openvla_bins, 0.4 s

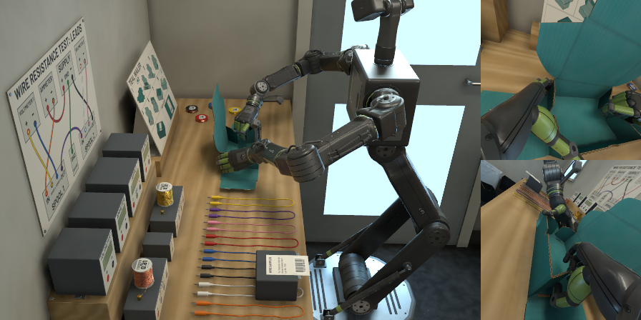R 25 -78 2074, -13 96 27, -40 20 -90, 29, tips 15 17 107, 16 77 107, 6 44 74, -10 40 66, -22 39 60. L 1 -14 1937, 10 5 99, 98 -20 -9, 96, tips 23 36 107, 21 -128 109, 4 -128 110, -12 -122 112, -29 -118 91. Base. Camera 1051, 0 -85 -53

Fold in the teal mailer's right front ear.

138 141 115 129 88 105 72 129 129 127 128 128 128 129 127 128 128 128 128 128 128 128 128 128 128 128 128 128 255 128 128 128 128 128 128 128 128 128 128 128 128 128 128 128 128 128 128
